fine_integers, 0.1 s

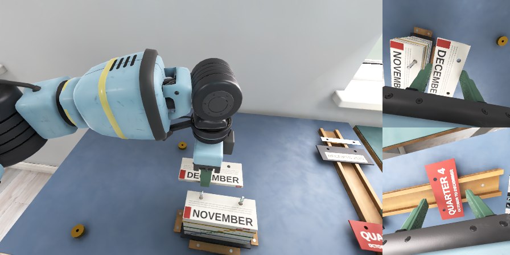R 344 -434 811, 1 0 -100, -99 14 -1, 77. L 458 -35 875, 1 0 -100, 99 -13 1, 56. Base. Head 0 44. Camera 221 0 1233, 72 0 -69, 0 -100 0
34423,-43448,81114,-20589,23637,-79,7706,45753,-3453,87541,23540,20695,81,5606,0,0,0,-17,7680

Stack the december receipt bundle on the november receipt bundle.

34410,-43439,81102,-20587,23634,-82,7706,43157,-5272,90760,23890,20387,-28,4914,-5,-3,-3,-20,7680
